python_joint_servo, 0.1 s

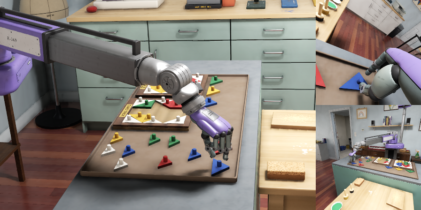R joints 38 85 314 4 -48 -6, 774 -537 50, 0 0 -100, 83 -55 0, 6, tips 15 30 122, 15 66 123, 7 36 86, -9 31 78, -18 32 71. Torso joints 701. Base. Camera 631 -1771 688, -1 93 -37, 100 -2 -6
arm.servo_j([0.665, 1.483, 0.314, 0.067, -0.840, -0.107])
arm.gripper.move(0.006)
arm.move_thumb(0.015, 0.030, 0.122)
arm.move_index(0.015, 0.066, 0.123)
arm.move_middle(0.007, 0.036, 0.086)
arm.move_ring(-0.009, 0.031, 0.078)
arm.move_little(-0.018, 0.032, 0.071)
torso.move(0.701)
base.move(0.000, 0.000, 0.000)

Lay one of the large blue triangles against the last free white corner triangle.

arm.servo_j([0.666, 1.478, 0.313, 0.068, -0.835, -0.108])
arm.gripper.move(0.005)
arm.move_thumb(0.015, 0.032, 0.122)
arm.move_index(0.015, 0.064, 0.123)
arm.move_middle(0.007, 0.036, 0.087)
arm.move_ring(-0.009, 0.031, 0.077)
